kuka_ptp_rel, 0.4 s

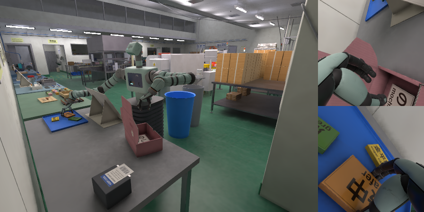R joints 26 49 -8 76 68 -66 18, 558 -442 15, 3 0 -100, 100 5 3, 73, tips 12 -7 104, 18 79 105, 4 79 105. L joints -13 92 18 115 121 -62 -18, 395 398 198, 13 11 -98, -64 76 0, 34, tips 13 -16 104, 18 -63 105, 3 -62 105. Torso joints 291. Base. Camera 1133 1079 545, -76 -58 -31, -60 80 -1

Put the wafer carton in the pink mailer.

R: PTP_REL {A1 -0.04, A2 0.04, A3 0.06, A4 0.14, A5 0.05, A6 -0.16, A7 0.11}
R: GRIP(54.0)
R: SET_thumb({thumb_x 2.0, thumb_y 26.5, thumb_z -0.7})
R: SET_index({index_x -0.8, index_y -16.6, index_z 0.2})
R: SET_middle({middle_x 0.0, middle_y -10.3, middle_z 0.0})
L: PTP_REL {A1 0.21, A2 0.10, A3 -0.28, A4 -0.07, A5 0.03, A6 0.10, A7 -0.04}
